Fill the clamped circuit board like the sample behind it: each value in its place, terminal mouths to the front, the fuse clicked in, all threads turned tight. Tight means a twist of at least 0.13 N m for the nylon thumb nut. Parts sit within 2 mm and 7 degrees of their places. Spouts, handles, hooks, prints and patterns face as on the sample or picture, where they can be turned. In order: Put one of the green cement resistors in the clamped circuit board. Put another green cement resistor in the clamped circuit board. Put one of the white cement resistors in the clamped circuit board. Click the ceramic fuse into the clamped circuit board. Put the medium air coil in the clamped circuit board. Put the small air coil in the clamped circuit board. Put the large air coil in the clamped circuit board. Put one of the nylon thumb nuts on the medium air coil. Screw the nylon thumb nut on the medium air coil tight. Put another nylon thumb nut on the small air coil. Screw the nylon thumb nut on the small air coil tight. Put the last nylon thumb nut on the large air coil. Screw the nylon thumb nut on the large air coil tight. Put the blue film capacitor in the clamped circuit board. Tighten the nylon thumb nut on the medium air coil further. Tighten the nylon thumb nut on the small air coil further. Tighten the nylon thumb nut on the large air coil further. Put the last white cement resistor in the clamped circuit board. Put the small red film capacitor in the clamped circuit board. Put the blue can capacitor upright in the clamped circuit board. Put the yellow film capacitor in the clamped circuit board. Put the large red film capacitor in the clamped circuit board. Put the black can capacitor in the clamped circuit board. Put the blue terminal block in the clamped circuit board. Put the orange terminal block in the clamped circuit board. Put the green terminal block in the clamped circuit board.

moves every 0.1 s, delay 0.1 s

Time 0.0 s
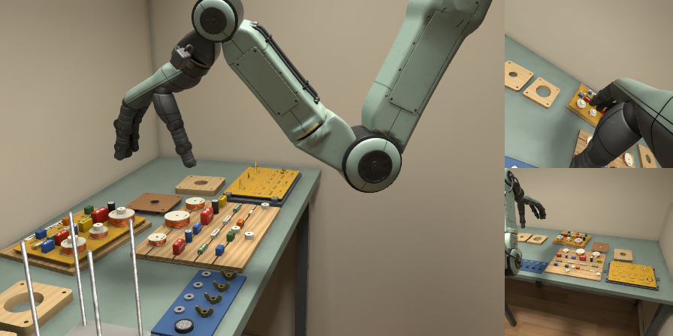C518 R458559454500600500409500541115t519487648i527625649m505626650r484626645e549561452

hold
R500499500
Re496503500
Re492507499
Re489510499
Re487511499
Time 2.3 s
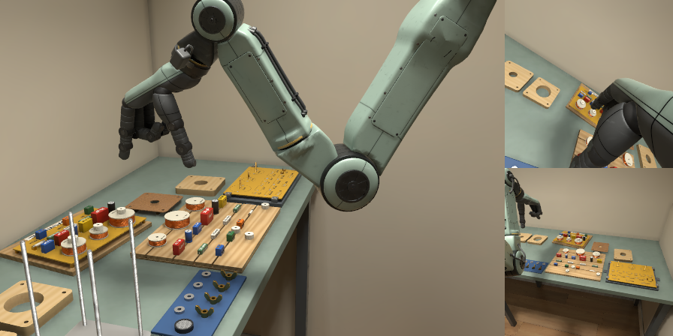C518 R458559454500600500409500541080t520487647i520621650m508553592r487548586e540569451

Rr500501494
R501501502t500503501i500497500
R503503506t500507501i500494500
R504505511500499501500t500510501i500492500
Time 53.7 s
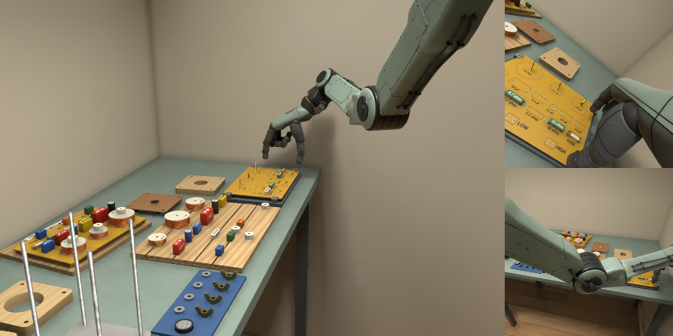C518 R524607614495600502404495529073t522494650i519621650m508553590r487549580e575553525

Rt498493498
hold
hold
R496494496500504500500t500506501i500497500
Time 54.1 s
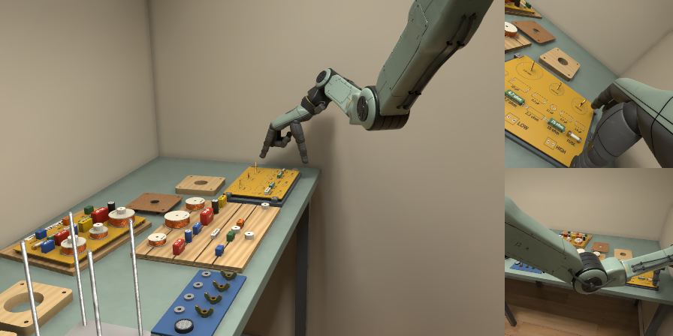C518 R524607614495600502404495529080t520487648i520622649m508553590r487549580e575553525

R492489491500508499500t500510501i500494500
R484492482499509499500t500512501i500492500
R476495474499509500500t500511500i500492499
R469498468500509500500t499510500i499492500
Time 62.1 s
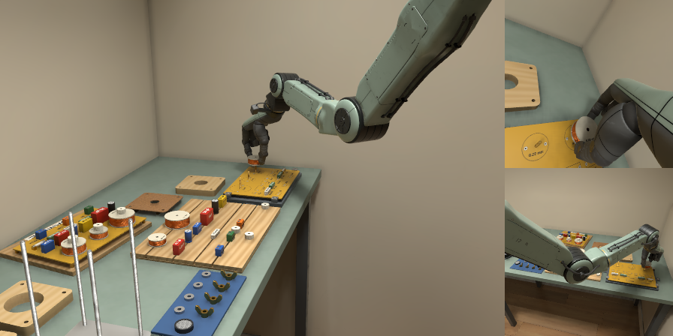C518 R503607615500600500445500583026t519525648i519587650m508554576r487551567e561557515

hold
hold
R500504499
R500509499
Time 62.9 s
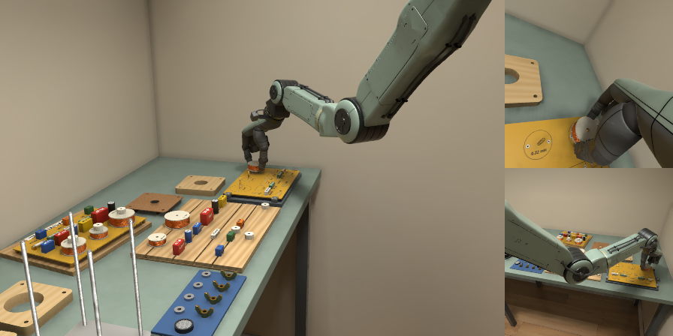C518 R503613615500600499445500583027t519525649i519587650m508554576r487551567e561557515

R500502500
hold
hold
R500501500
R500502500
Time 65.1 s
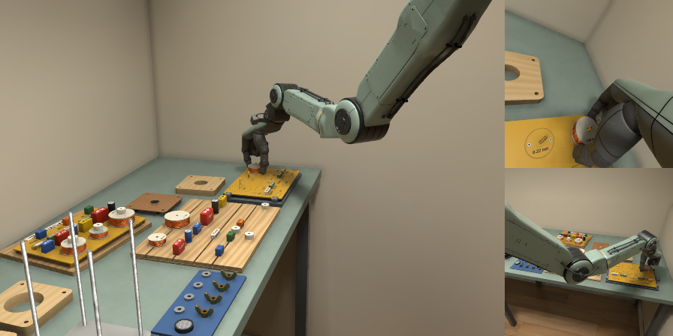C518 R503614615500600500445500583034t519519649i519592650m508552588r487549578e561557515

R500495500
R500486500
R500478500
R500473500
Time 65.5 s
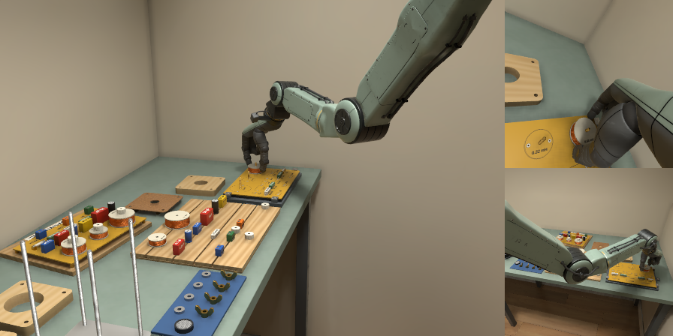C518 R503610615500600500445500583035t520519649i519594651m508552589r487548580e561557515

R500478500
R500490500
R500498500
hold
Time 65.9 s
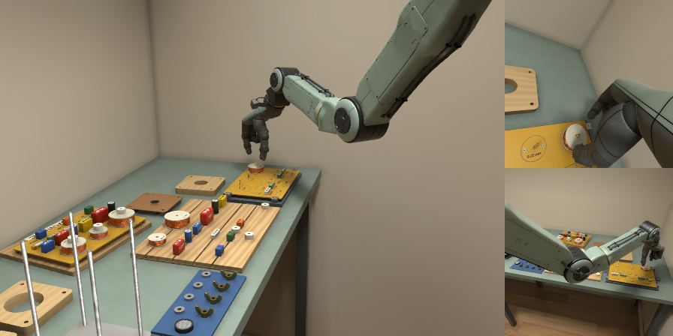C518 R503603615500600500445500583035t520519649i519594651m508552589r487548580e561557516

hold
R497500492500497500500t500504500i500496500
R492500484500494500500t500506499i501493499
R487500473500493500500t501521497i502479496m500500497r500500497
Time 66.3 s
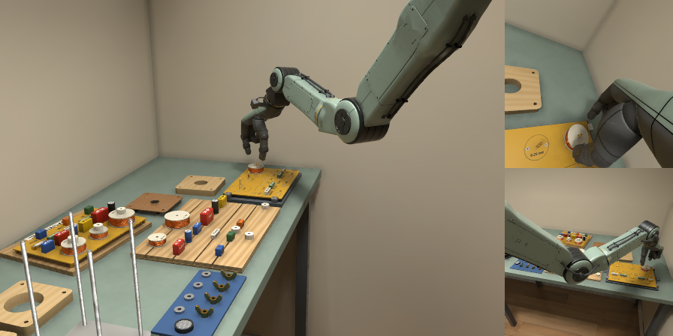C518 R502603613500600500442500582032t520520649i519592651m508552589r487548580e561557515

R483500464500493500500t500501500i500499500m500500501r499500500
R480500457500493500500r500500501
R478500454500493500500
R478500452500493500500
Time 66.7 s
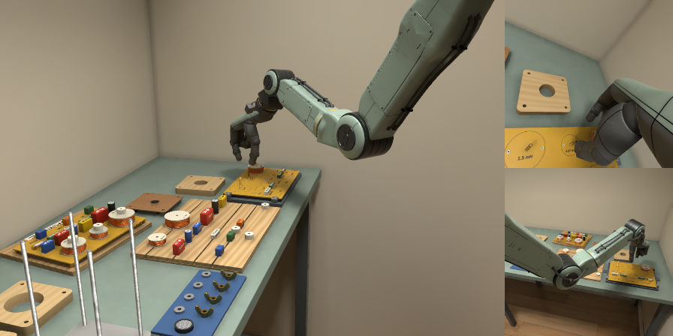C518 R493603594500600501433499574027t520524649i520588650m508552590r487548580e561565503

R478500453499493500500t500499500
R478500453499493500500
R478500453499493500500
R478501453499493500500
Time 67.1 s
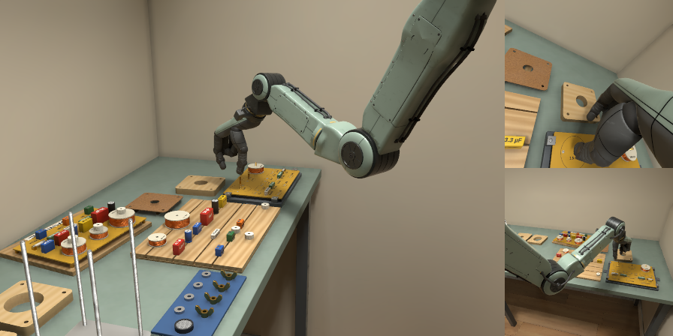C518 R483603572500600501425499566028t519523649i520589650m508552590r487548580e561571491

R478500453499493500500
R478500453499493500500
R478500453499493500500
R478501453499493500500
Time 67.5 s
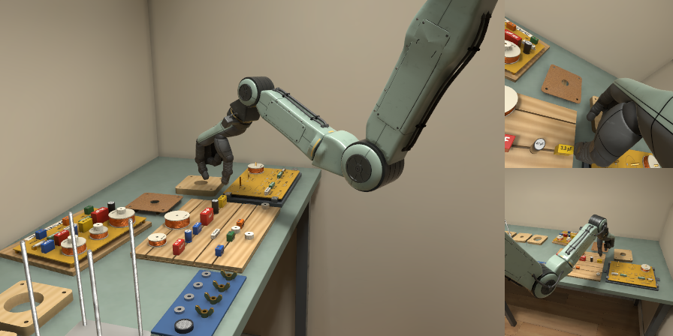C518 R474603551500600500419500558028t519523649i520589650m508552590r487548580e561574482

R478500453500493501500
R478500453500493501500
R478500453499493500500
R478500453499493500500
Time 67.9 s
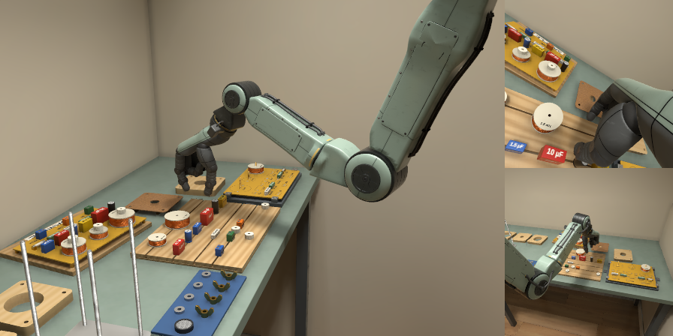C518 R465603533500600501414499550028t519523649i520589650m508552590r487548580e561575476

R478500453499493500500
R478500453499493500500
R478500454500493500500
R480501457500493500500
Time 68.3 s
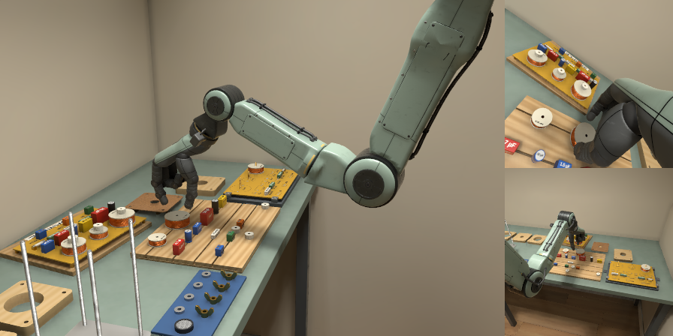C518 R455603512500600501409500541028t519523649i520589650m508552590r487548580e559575471

R482503462499493501500
R487507473499493501500
R493510485499493500500
R498507494
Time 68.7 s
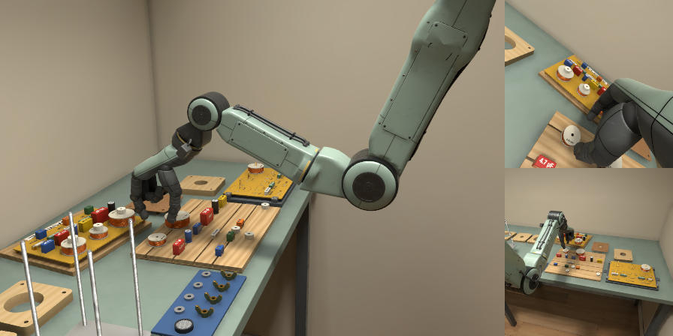C518 R448606496500600501404500529028t519523649i520589650m508552590r487548580e556575467

hold
hold
hold
R500505501
R500510501
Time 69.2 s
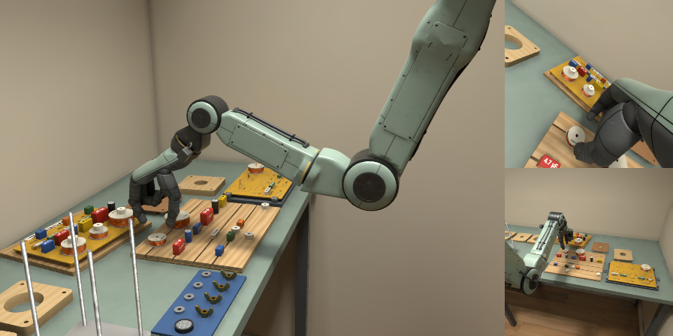C518 R448606496500600500404500529028t519523649i520589650m508552590r487548580e556575467

R501513500
R500515500
R500516500
R500514500
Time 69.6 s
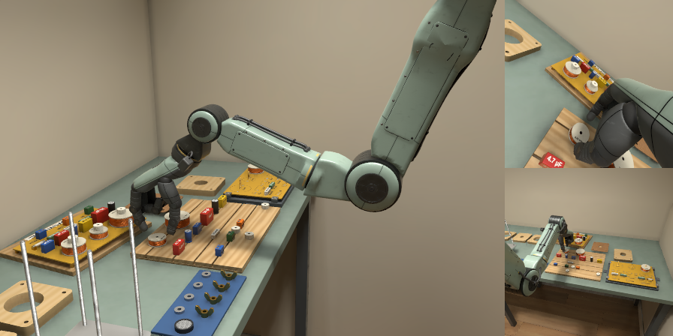C518 R448613496500600500404500529028t519523649i520589650m508552590r487548580e558576466

R500510500
R500506500
hold
hold
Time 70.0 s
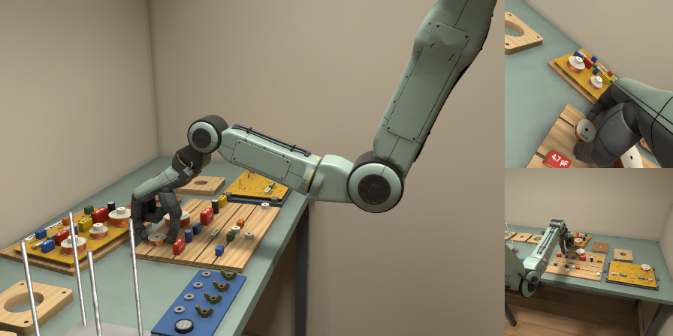C518 R448617496500600500404500529028t519523649i520589650m508552590r487548580e559576466

R500500500
hold
Rt500502500i500497500
Rt500505500i500494500
Rt500505500i500494500
Rt500505500i501493500
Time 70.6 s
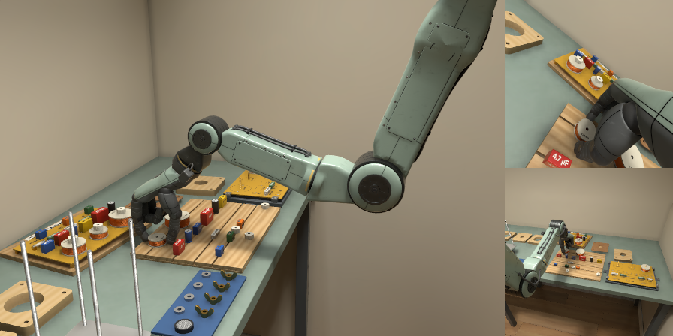C518 R448617496500600500404500529022t520527649i520585650m508552590r487548580e559576466

Rt499500500i500498499
Rt500503500i500495499m500500499r500500499
Rt501507499i501491498m500500496r500500497
Rt501510498i501489498r500500496
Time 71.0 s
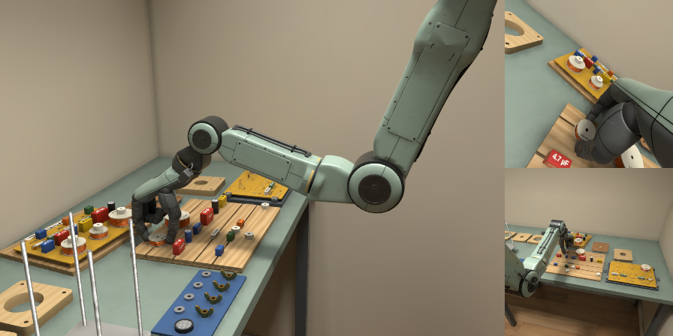C518 R448617496500600500404500529021t519527649i520583650m508552589r487548579e559576466

Rt501510498m500500496r500500496
Rt501511498i502488498m500500496r500500496
Rm500500496r500500497
Rm500500496r500500497
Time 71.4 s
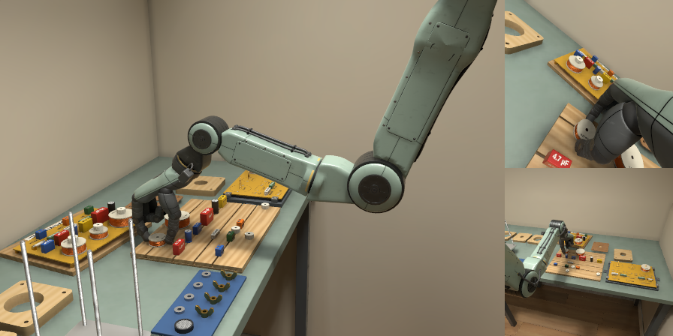C518 R448617496500600500404500529020t520528649i520582650m508553583r487549574e559576466

Rm500500496r500501497
R500500499500499500500
Rm500500496r500501497
R501500500500500500500
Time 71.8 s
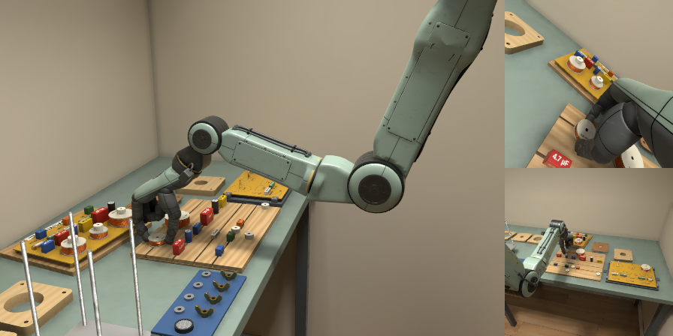C518 R448617496500600500404500528020t520528649i520582650m508553579r487550570e559576466

R501499500m500501497r500501498
R500493500
R500483501m500501499r500502499
R502471503
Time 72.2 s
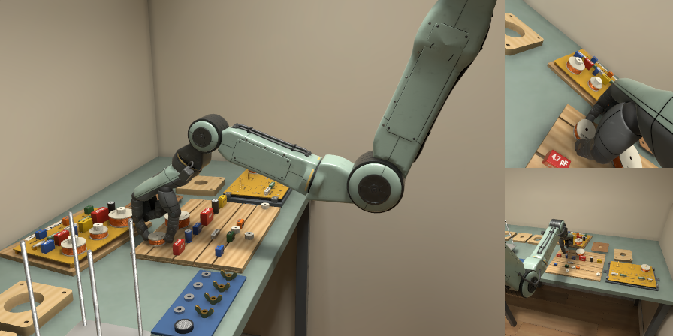C518 R448614496500600500404500528020t520528649i520582651m508554576r487551568e558576466

R504465507
R510471521
R517482536
R521492544
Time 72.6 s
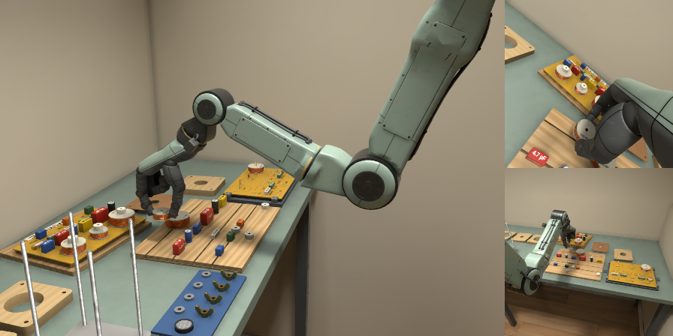C518 R453602505499600500404499528020t520528649i520582651m508554576r487552568e557575470

R522497545
R522499546
R522500546
R522500545
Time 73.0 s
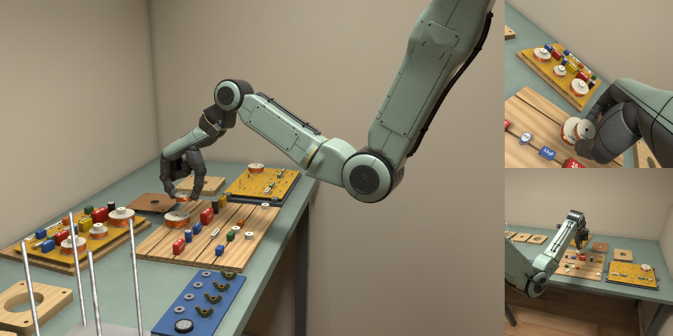C518 R461601523499600500404500528020t520528649i520582651m508554576r487552568e559575475

R522500545
R522500545
R523499545
R523499546
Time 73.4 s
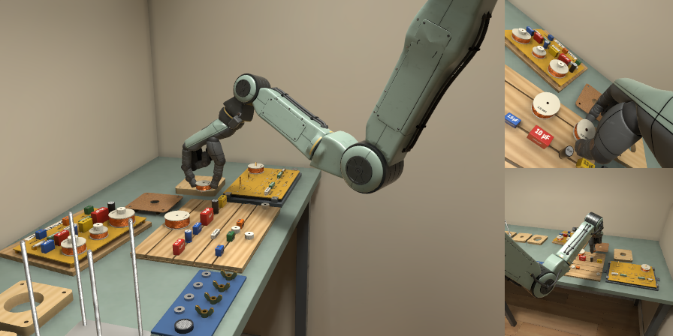C518 R471601543500600500404500528020t520528649i520582651m508554576r487552568e560573483

R522500546
R522499546
R522499545
R522500545
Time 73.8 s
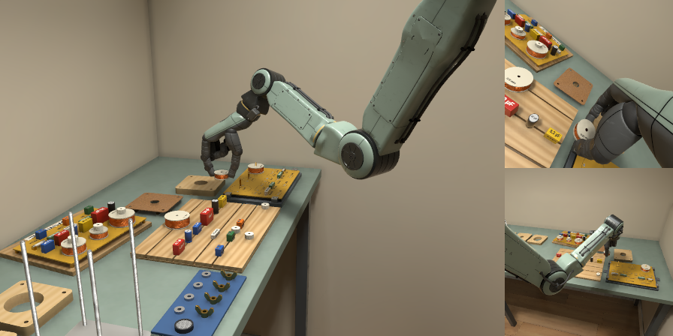C518 R481601564500600500404500528020t520528649i520582651m508554576r487552568e561570493

R522500545
R522499545
R522500545
R520504540
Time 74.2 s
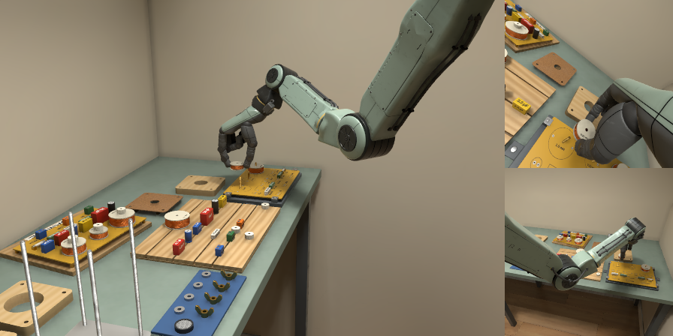C518 R492601587500600499404500528020t520528649i520582651m508554576r487552568e562562509

R517508534
R511512521
R505514509
R501509502
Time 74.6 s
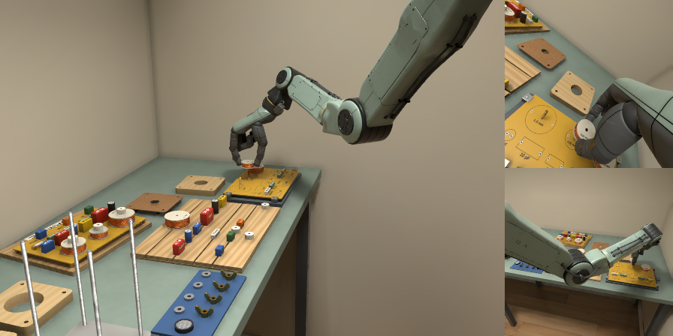C518 R497606597500600499404500528020t520528649i520582651m508554576r487552568e563558515

hold
R500500499
hold
hold
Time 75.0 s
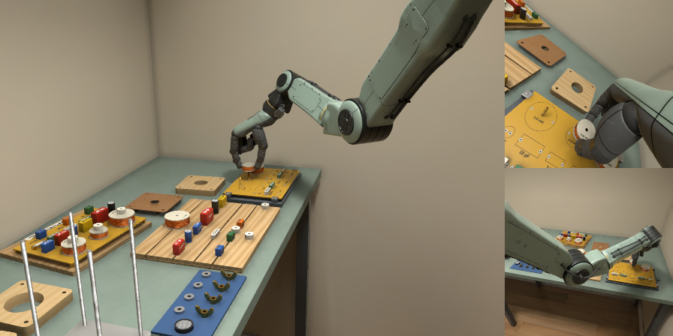C518 R498607597500600500404500528020t520528649i520582651m508554576r487552568e563558515

R500501500
R500502499
R500503499
R500504500
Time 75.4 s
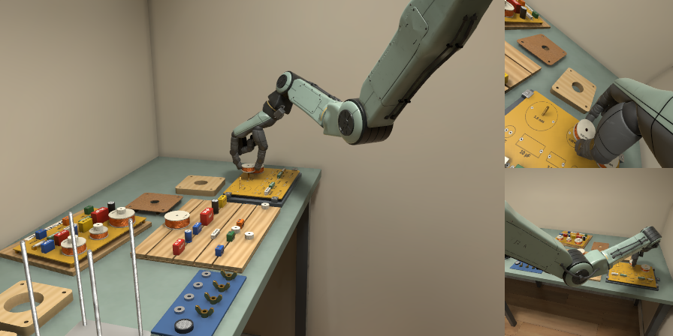C518 R497608597500600500404500528020t520528649i520582651m508554576r487552568e563558515

R500503500
hold
hold
R500503500
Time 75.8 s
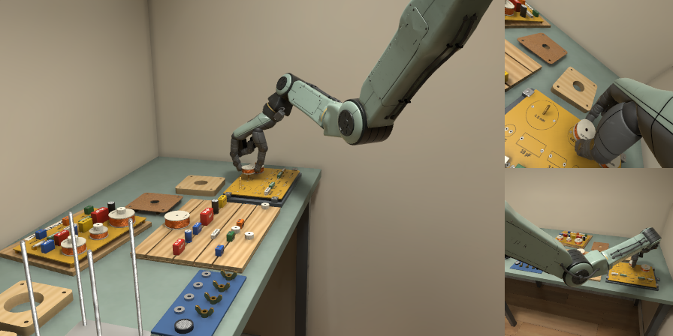C518 R497609597500600500404500528020t520528649i520582651m508554576r487552568e563558515

R500507500
R500509500
R500509500
R500507499
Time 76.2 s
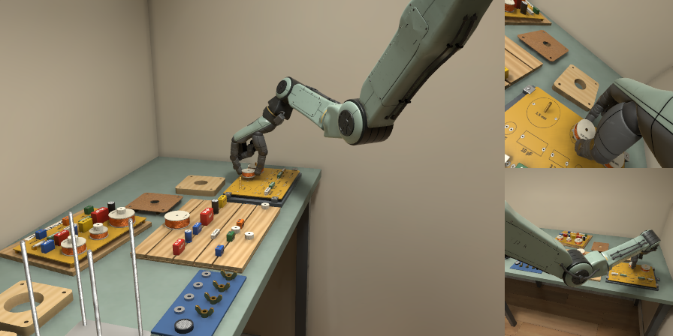C518 R497612597500600500404500528020t520528649i520582651m508554576r487552568e563558515

R500505500
hold
R500500500
hold
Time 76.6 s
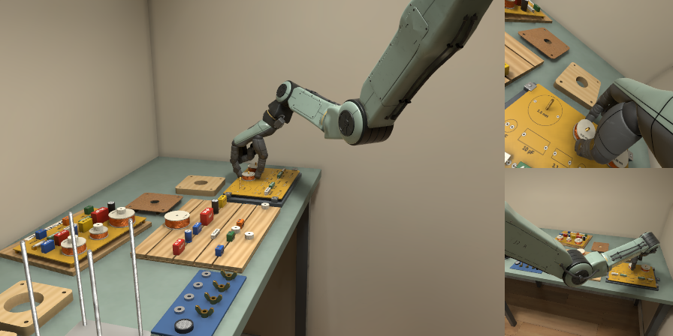C518 R498614597500600500404500528020t520528649i520582651m508554576r487552568e563558515

hold
R500501500
R500502500
hold
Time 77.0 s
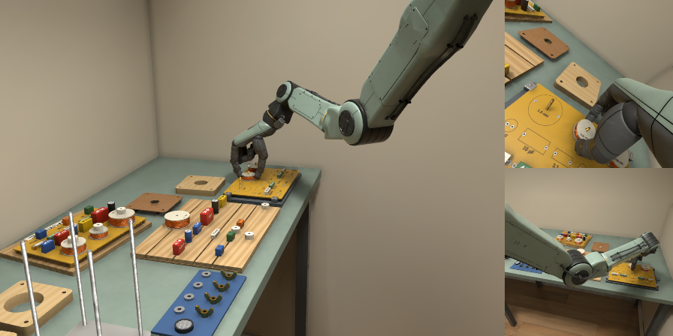C518 R498615597500600500404500528020t520528649i520582651m508554576r487552568e563558515

hold
Rt501505499i501494499
Rt500499500i500499500
Ri500501500
hold
Rt500500499i500501500
Rt500499500i500501500
Rt500495500i499505500m500500501r500500501
Ri499507499m500499506r500498505
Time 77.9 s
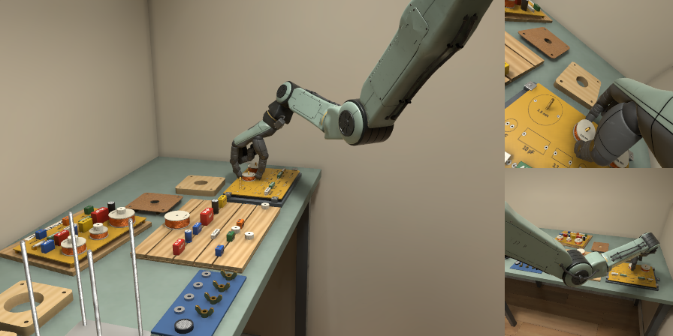C518 R498615597500600500404500528025t520525649i520585651m508554576r487552568e563558515

Rt500498500i499507499m500498509r500497508
Rt500501500i500502499m500498509r500497508
Ri500499500m499500507r500499506
Ri500497500m499501505r500500504
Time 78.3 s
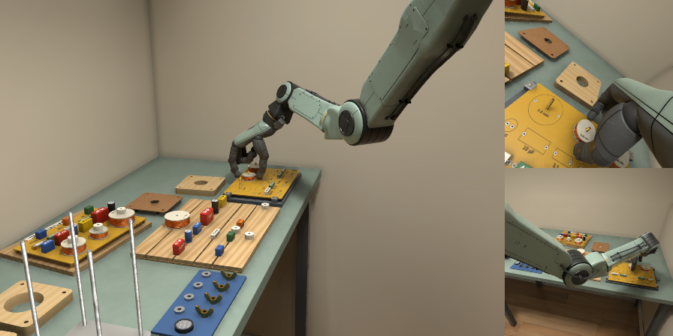C518 R498615597500600500404500528029t520523649i519590650m508552585r487549576e563558515

Rr500500502
hold
hold
R500491500
R500481500
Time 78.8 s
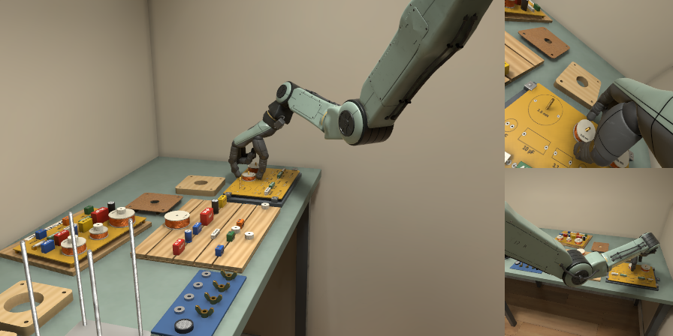C518 R498614597500600500404500528028t520523649i520589650m508552589r487549579e563558515

R500474500
R500473499
R500482500
hold
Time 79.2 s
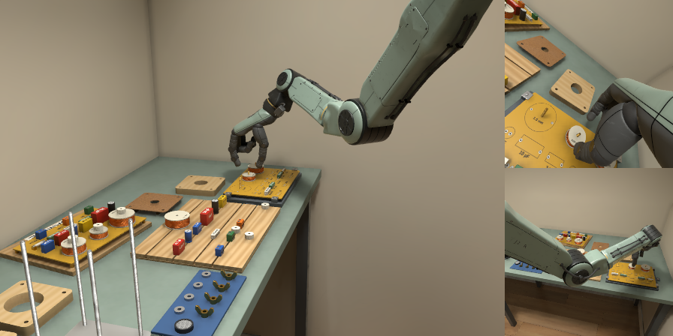C518 R498603597500600501404499528028t520523649i520589650m508552589r487549579e563558515

R500500500
hold
R499500499500501500500t500498500i500502500
R496500493500504500500t500494500i500506500
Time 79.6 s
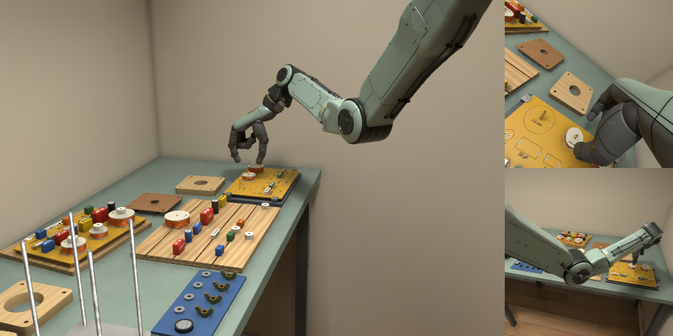C518 R498603597500600500404500528028t520523649i520589650m508552589r487549579e563558516

R492500484500506500500t500491500i500509500
R485500473500507500500t500492500i500508500
R480500464500507500500
R476500458500507500500
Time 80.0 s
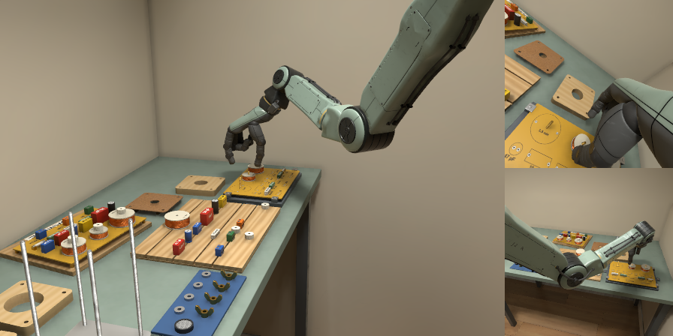C518 R494603590500600500407500536040t520516649i520597650m507553589r487549579e562562509

R475500455500508500500t500499500
R475500454500508500500
R474501454500507500500
R474501454500507500500
